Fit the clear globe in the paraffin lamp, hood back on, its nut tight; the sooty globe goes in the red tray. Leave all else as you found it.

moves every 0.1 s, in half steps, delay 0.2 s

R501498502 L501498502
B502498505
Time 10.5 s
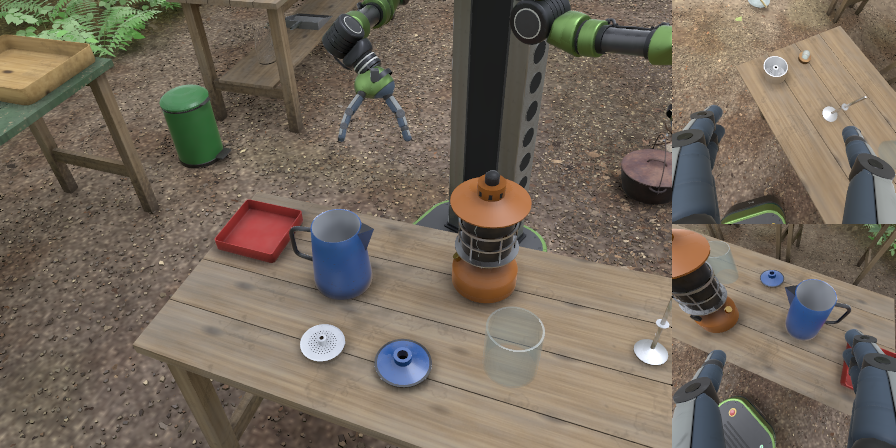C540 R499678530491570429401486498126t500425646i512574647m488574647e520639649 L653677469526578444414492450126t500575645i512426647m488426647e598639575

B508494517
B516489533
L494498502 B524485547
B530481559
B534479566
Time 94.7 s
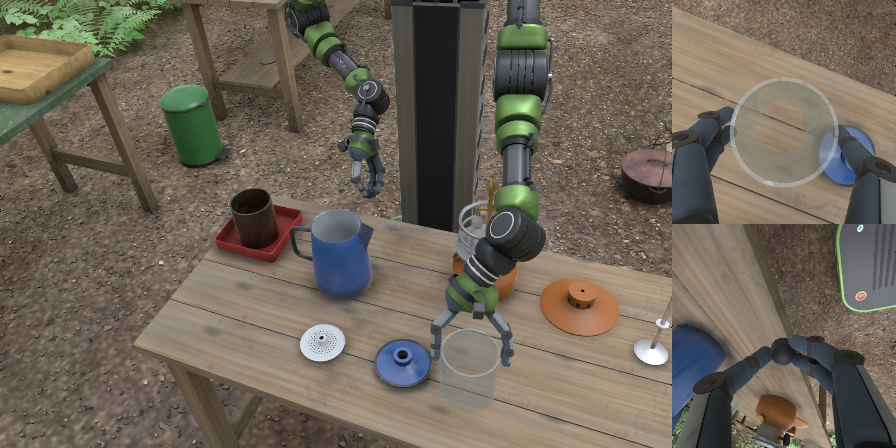C540 R494729546506591458559530575018t500480644i512514646m488515646e461655653 L533720409494589454401500513101t500560646i512442647m488442647e572640511

Lt500501500i500505500m500500499
Lt500495501i500503501m500503501
Lt500487501i500505501m500506501
Lt500483501i500509501m500511501
Li500510501
L501496502i500512501m500512501
L501492502m500513501
L501484502
L501468504
L503450508
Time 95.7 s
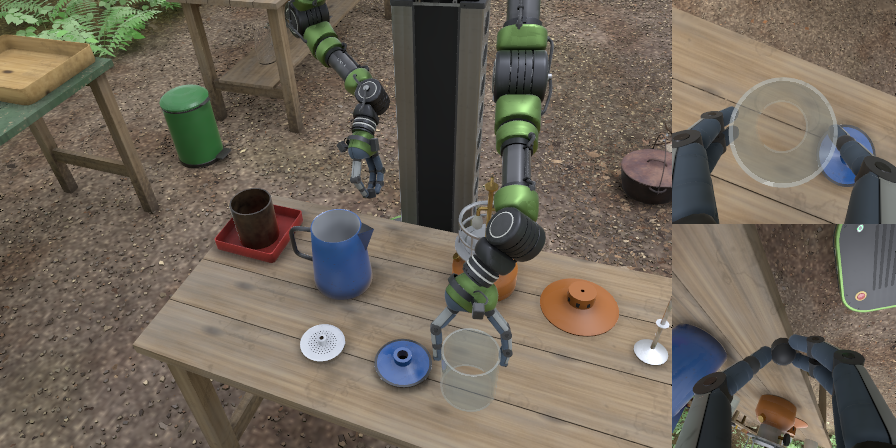C540 R494730545506591458559530575018t500480644i512514646m488515646e461655653 L533719409494589454401500513097t500557646i512444647m488443647e572640512

L506430517
L510412533
L517404551
L524402572
L528408583
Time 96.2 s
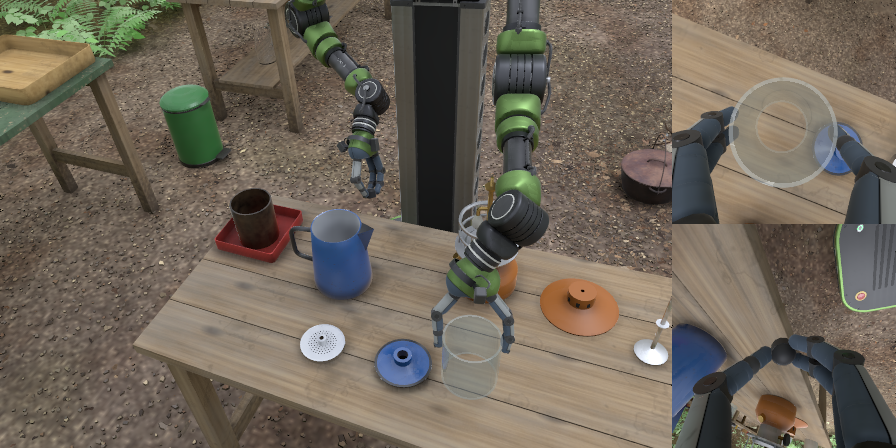C540 R494729545506591458559530575018t500480644i512514646m488515646e461655653 L534707412494588454401500513097t500557646i512444647m488443647e574648520

L529418585
L524434572
L518452555
L511470534
L505484519
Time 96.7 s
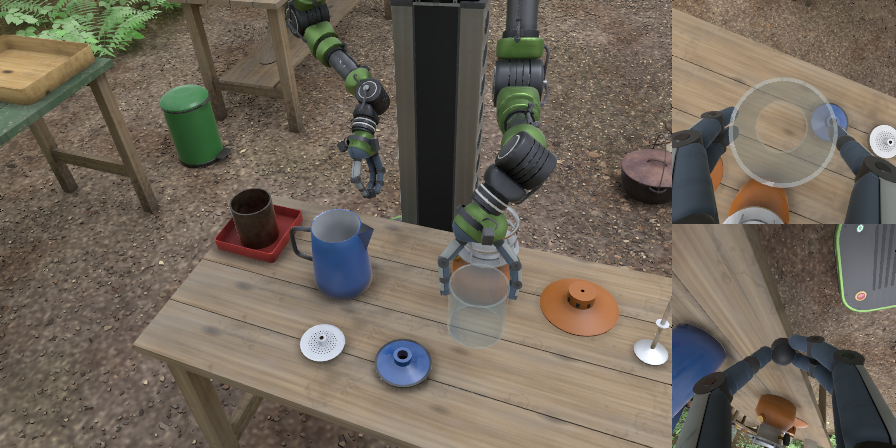C540 R494729546506591458559530575018t500480644i512514646m488515646e461655653 L539690428494588454401500513097t500557646i512444647m488443647e577657534

hold
hold
hold
R501498502 L501496502
R501490502e502492499 L501488502e499490498
R501476502e502478499 L501474502e500476500
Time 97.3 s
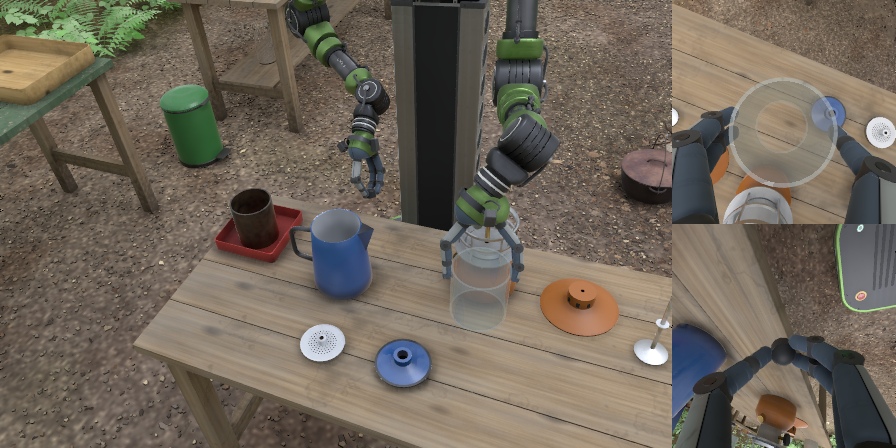C540 R494729545506591458559530575018t500480644i512514646m488515646e461655653 L540688430494589454401500513097t500557646i512444647m488443647e578657536

R501458502e502460499 L501456502e500460500
R501444502e501450502 L501440502e499448498
R501434502e501444504 L501430502e499444496
R501436502e501444502 L501434502e499444498
R501438502e501444502 L501438502e499444498
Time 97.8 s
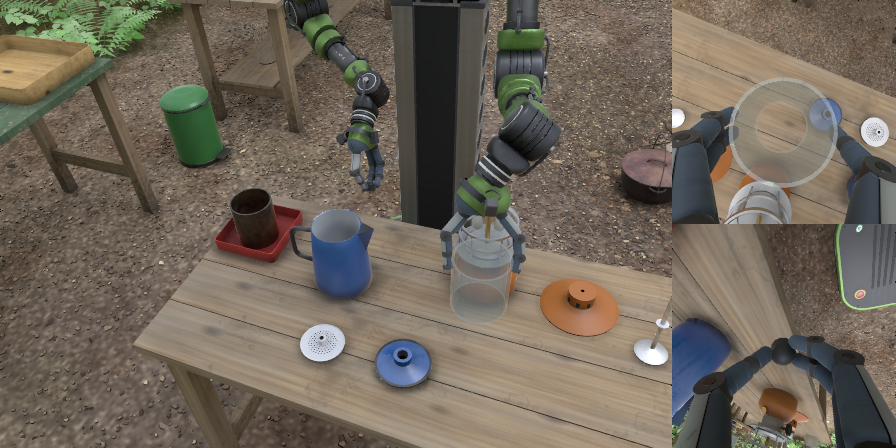C540 R494721545506591458559530575018t500480644i512514646m488515646e461648653 L540680430494589454401500513097t500557646i512444647m488443647e578650536

R501444502e502446499 L501444502e500444500
R501446502e502446499 L501444502e500444500
R501446502e502446499 L501444502e500444500
R501446502e502446499 L501444504e500446500
R501450504e502446499 L501448504e501446502
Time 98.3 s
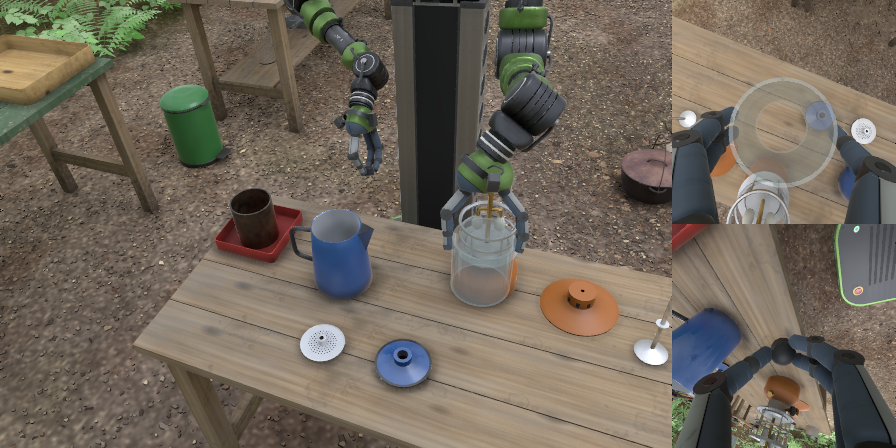C540 R494709545506591458559530575018t500480644i512514646m488515646e461636653 L540668430494589454401500513097t500557646i512444647m488443647e578639536

R501462504e503452497 L499460504e501450502
L499476503
R501490502 L499488503
L501494502
hold
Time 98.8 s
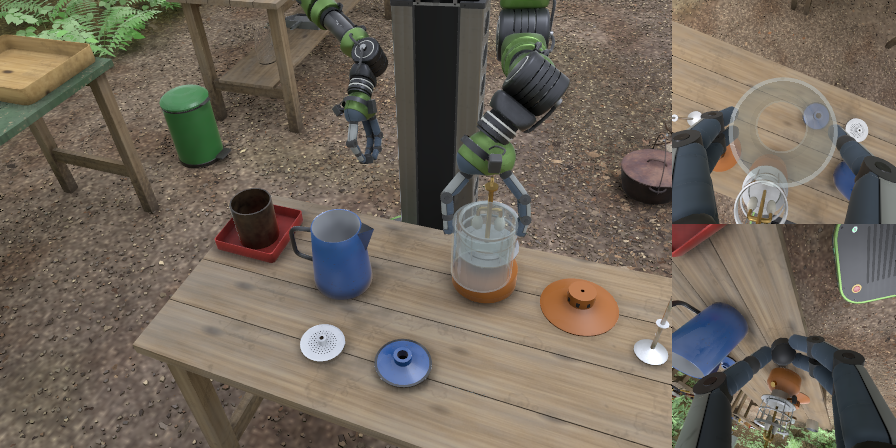C540 R494703546506591458559530575018t500480644i512514646m488515646e461628653 L540661430494589454401500513097t500557646i512444647m488443647e578630536

hold
L501494504
L503488509
L505480519498502501500
L511466536
L516450556500504500500
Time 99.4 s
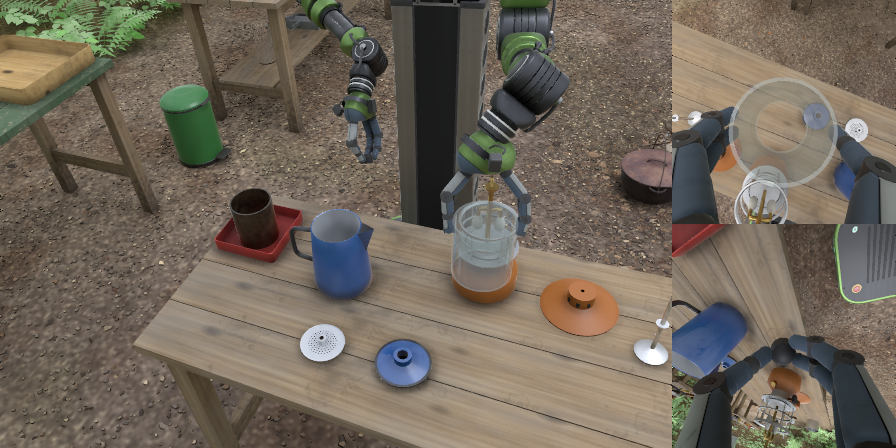C540 R494702545506591458559530575018t500480644i512514646m488515646e461628653 L540660430494589454401500513097t500557646i512444647m488443647e578631537

L523436575500506500500
L528426588500506500500
L532424599500506500500
L535426607
L535436613502506499500
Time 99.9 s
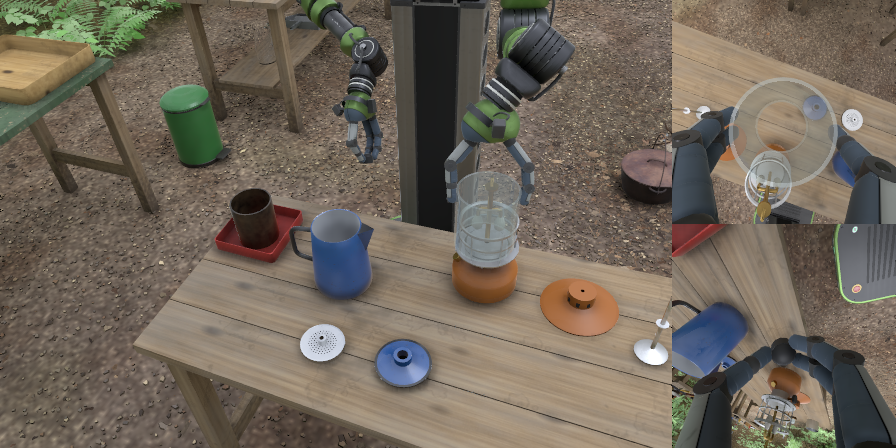C540 R494702546506591458559530575018t500480644i512514646m488515646e461628653 L544648445492588453401500517097t500557646i512444647m488443647e580634546

L536450615502506499500
L534470611502506499500
L531488602502506499500
L526504582
L518512560500504500500
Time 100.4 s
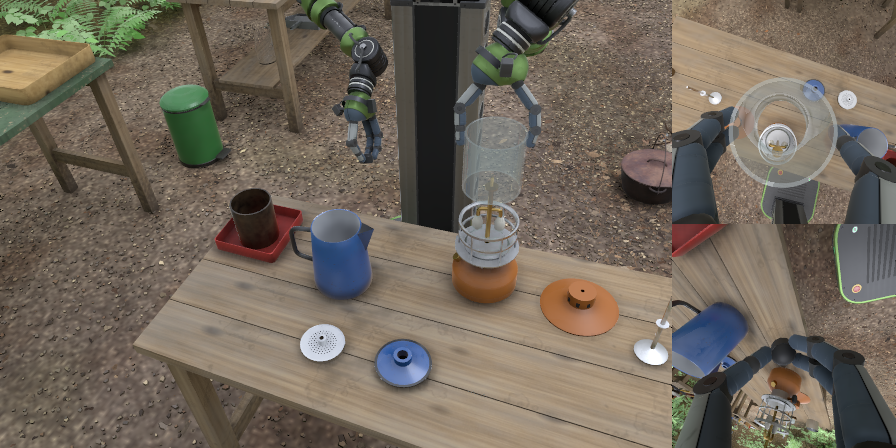C540 R494702546506591458559530575018t500480644i512514646m488515646e461628653 L551639465490588454402500520097t500557646i512444647m488443647e584638560

L511512536
L505508519
L503504508
hold
hold
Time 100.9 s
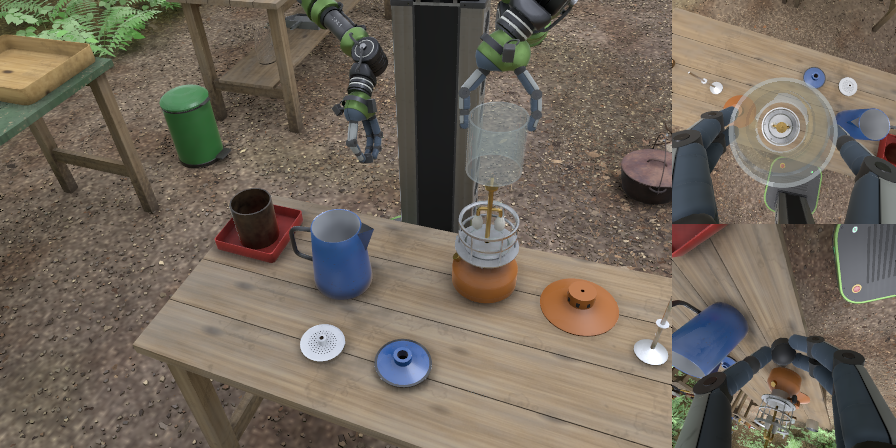C540 R494702546506591458559530575018t500480644i512514646m488515646e461628653 L553641475489588454403500522097t500557646i512444647m488443647e585639568

hold
hold
L501504504
L501514504
L500532506
L500548506
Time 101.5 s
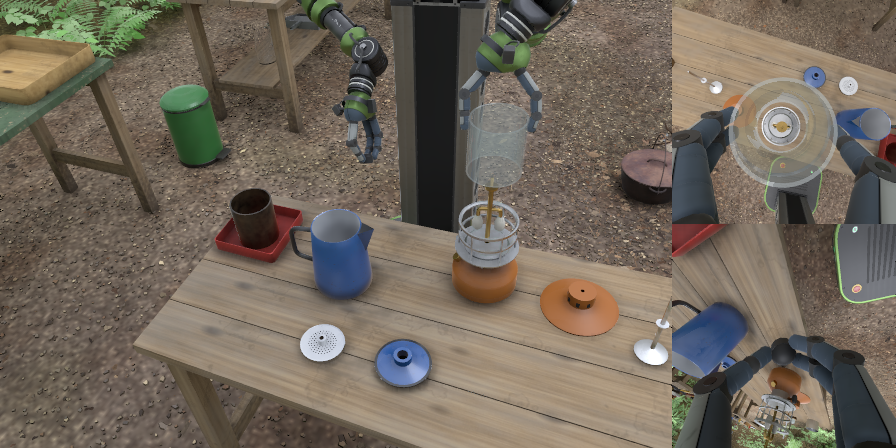C540 R494702546506591458559530575018t500480644i512514646m488515646e461628653 L553643475489588454403500522097t500557646i512444647m488443647e585639569

L500566506
L500582506
L501594504
L501598504
L501596504
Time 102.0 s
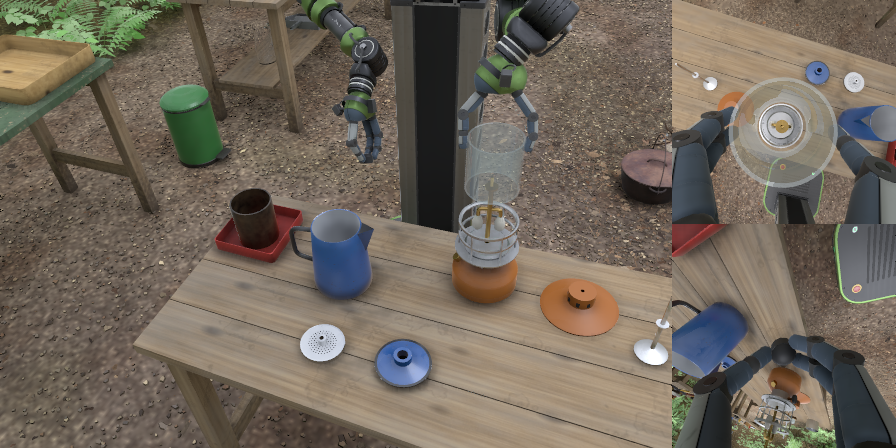C540 R494702546506591458559530575018t500480644i512514646m488515646e461628653 L553656476489588454403500522097t500557646i512444647m488443647e586639576

L501592504
L501584504
L501578504
L501572504
L501566502
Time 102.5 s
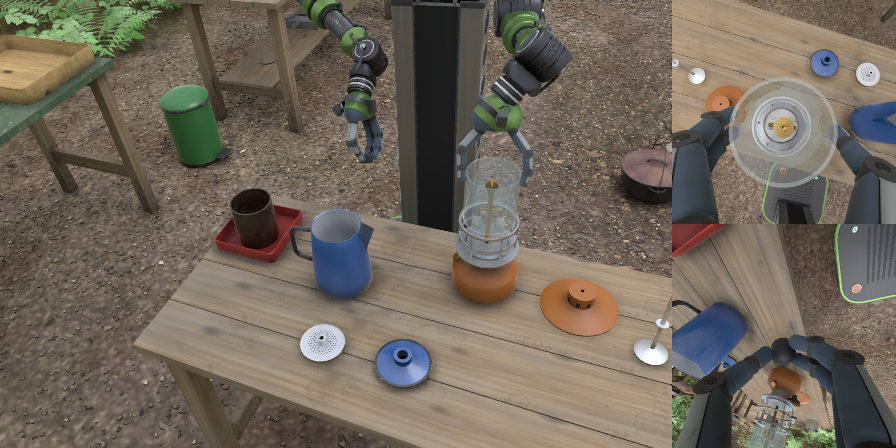C540 R494702546506591458559530575018t500480644i512514646m488515646e461628653 L553675476489588454403500522097t500557646i512444647m488443647e587639582

L501558502
L501548502
L501536502
L501526502
L501520504
